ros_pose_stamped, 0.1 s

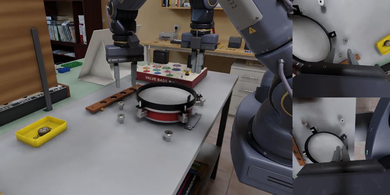R 336 -47 171, -1 0 -100, -100 0 1, 8. L 513 128 141, -1 0 -100, 68 74 0, 40. Base. Camera 142 644 369, 45 -80 -40, -87 -50 1
right_pose: {position: {x: 0.3357, y: -0.0466, z: 0.1712}, orientation: {x: 0.707, y: -0.707, z: -0.002, w: 0.002}}
right_gripper: {position: 0.0078}
left_pose: {position: {x: 0.5130, y: 0.1276, z: 0.1414}, orientation: {x: -0.364, y: -0.932, z: 0.000, w: 0.005}}
left_gripper: {position: 0.0401}
base: {forward: 0.0000, left: 0.0000, turn_left: 0.000}

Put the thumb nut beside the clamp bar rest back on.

right_pose: {position: {x: 0.3370, y: -0.0826, z: 0.1716}, orientation: {x: 0.707, y: -0.707, z: -0.002, w: 0.004}}
right_gripper: {position: 0.0089}
left_pose: {position: {x: 0.5494, y: 0.0953, z: 0.1386}, orientation: {x: -0.149, y: -0.989, z: -0.003, w: 0.004}}
